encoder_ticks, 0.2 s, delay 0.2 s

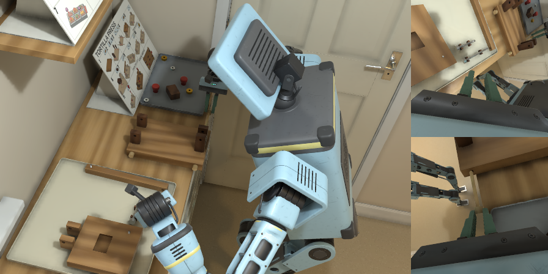R joints 13 68 8 126 -85 85 -58, 338 -329 40, -1 49 -87, 100 0 -1, 16. L joints 51 61 -6 121 -76 95 7, 401 286 167, 7 -59 -80, -64 -65 42, 25. Torso joints 430. Base. Camera 226 1167 1380, 5 -71 -71, -98 -18 10
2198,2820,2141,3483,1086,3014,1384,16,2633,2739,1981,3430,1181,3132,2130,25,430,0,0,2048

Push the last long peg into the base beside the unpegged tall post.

2195,2812,2124,3482,1066,3002,1383,0,2633,2739,1981,3430,1181,3132,2130,25,430,0,0,2048
